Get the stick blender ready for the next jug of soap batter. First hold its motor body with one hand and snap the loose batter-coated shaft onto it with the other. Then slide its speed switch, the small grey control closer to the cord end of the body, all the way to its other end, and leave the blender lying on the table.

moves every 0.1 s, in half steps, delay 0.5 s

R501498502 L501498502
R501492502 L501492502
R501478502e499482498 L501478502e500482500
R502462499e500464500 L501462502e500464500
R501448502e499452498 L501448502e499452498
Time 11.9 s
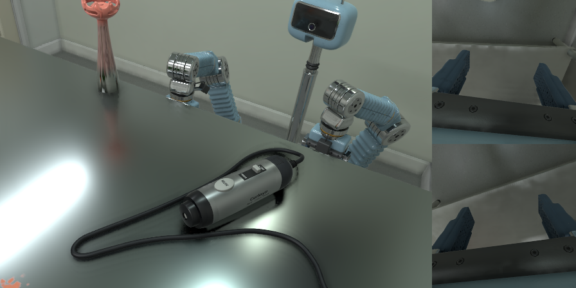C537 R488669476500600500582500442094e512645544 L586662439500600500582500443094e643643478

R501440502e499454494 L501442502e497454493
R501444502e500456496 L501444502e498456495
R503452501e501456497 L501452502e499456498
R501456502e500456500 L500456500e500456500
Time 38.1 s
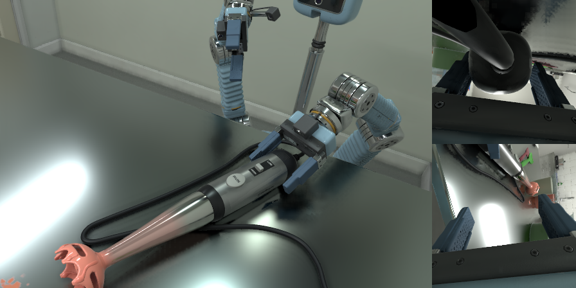C537 R518588438495539408480409463094e520623547 L538610378431549446562500421080e626629454

L531476526
L515486515
hold
hold
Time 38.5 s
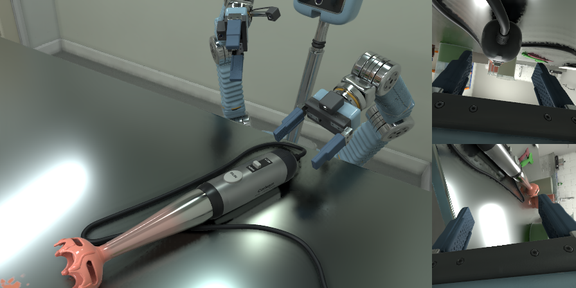C537 R519588438495539408480409463094e520623547 L551602388431548446562500421093e634626462

hold
hold
hold
L503498501
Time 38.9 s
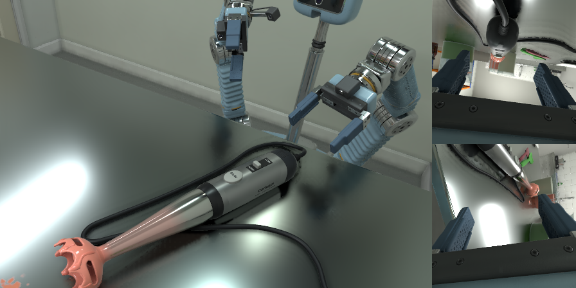C537 R519588438495539408480409463094e520623546 L556598392431549446562500421093e636626465

L503500501
hold
hold
hold
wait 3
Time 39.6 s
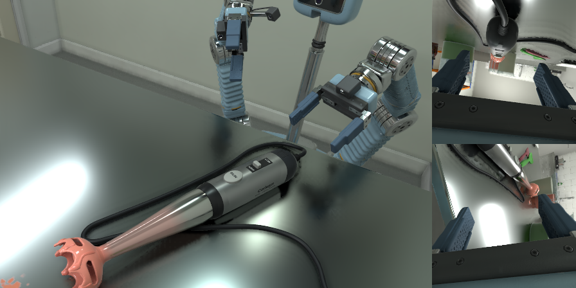C537 R519588438495539408480409463094e520623546 L556598392431549446561500421093e636626465

hold
hold
hold
hold
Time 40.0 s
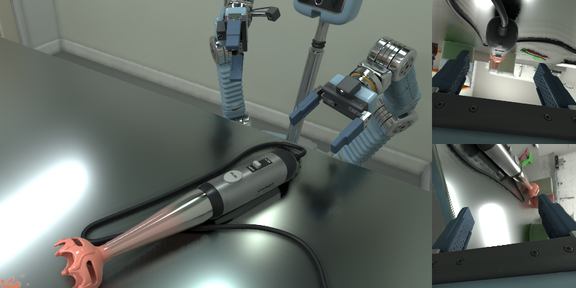C537 R519588438495539408480409463094e520623546 L556598392431549446561500421093e636626465

hold
hold
hold
hold
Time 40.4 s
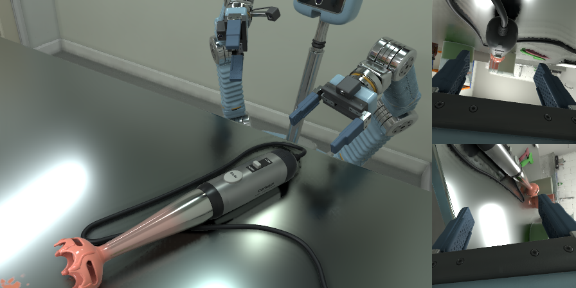C537 R519588438495539408480409463094e520623546 L556599392431549446561500421093e636626465

done
